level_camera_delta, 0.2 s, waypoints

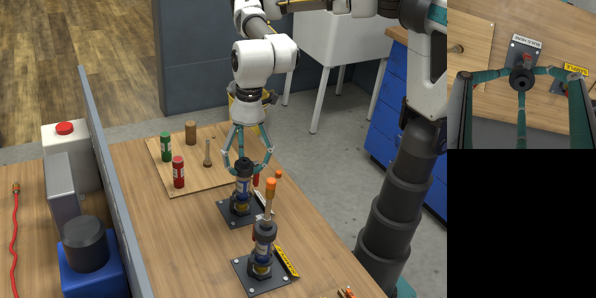R 67 656 808, 0 100 0, 15 0 -99, 44, tips 0 -27 199, 25 15 199, -25 15 199. Base. Camera 804, 1 60 80, 100 -2 0

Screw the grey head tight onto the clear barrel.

R500497501500458500485t500515496i480487494m520489494 B500500500
